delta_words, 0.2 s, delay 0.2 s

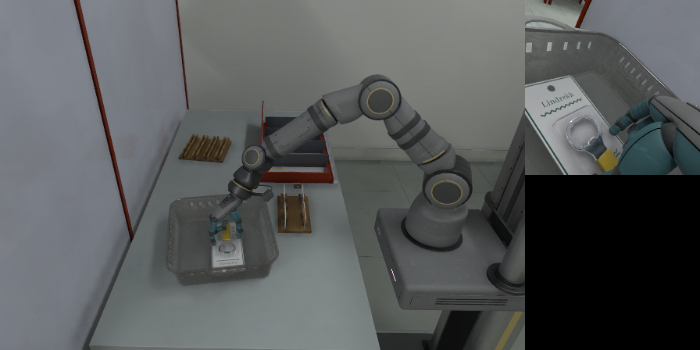R -88 700 763, 7 98 -16, -92 0 -39, 34, tips 13 7 105, 13 71 106, 5 37 59. Base. Camera 731, 0 55 83, 100 0 0

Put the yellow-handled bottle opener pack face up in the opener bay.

R right 33 up 91 away 52 cw 15 tipright 1 close 15t500514499i501487499m500500497 B500500500
